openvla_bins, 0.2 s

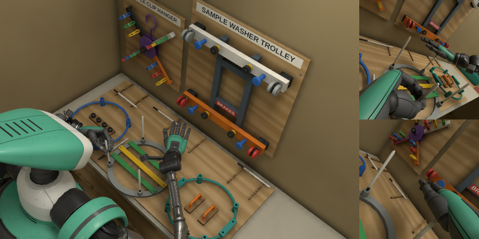R -26 114 1593, 3 26 97, 16 -95 25, 30, tips 55 104 75, 27 143 97, 4 153 102, -18 144 98, -40 122 85. L -289 120 1549, 52 82 -23, -79 37 -49, 0, tips 15 -40 124, 23 -52 124, 7 -57 125, -10 -40 61, -21 -40 55. Base. Camera 2204, 6 -66 -75

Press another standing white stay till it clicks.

128 128 128 128 128 128 79 128 128 128 128 128 128 128 128 128 128 128 128 128 128 128 128 128 128 128 128 128 0 128 128 128 128 128 128 128 128 128 128 128 127 128 128 127 128 128 128
